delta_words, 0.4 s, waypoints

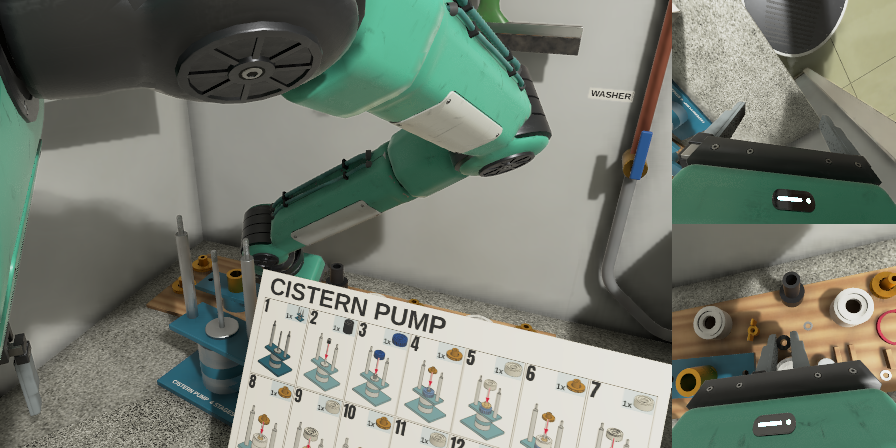R -51 564 831, 23 82 52, 92 -1 -40, 19. L -386 460 441, 0 100 0, -93 0 -36, 110. Base. Camera 1402, 0 46 89, 100 0 0

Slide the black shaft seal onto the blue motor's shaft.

R left 45 up 141 near 71 tipaway 0 close 19 L right 0 tipaway 0 B500500500
